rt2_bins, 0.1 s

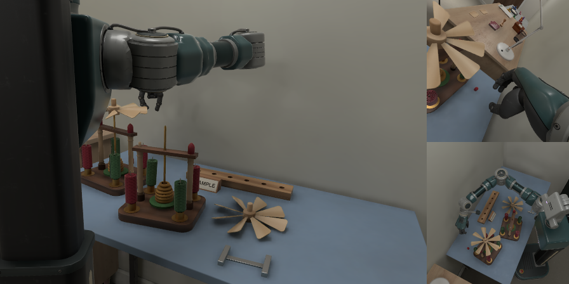R 598 -129 1036, -1 0 -100, 46 89 0, 32, tips 15 23 124, 24 70 125, 6 71 125, -10 40 66, -22 39 60. Base. Camera -573 -213 1248, 95 -13 -28, -12 -99 6

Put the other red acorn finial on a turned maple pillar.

0 129 134 116 128 129 140 171 128 128 128 128 128 128 128 128 128 128 128 128 128 128 128 128 128 128
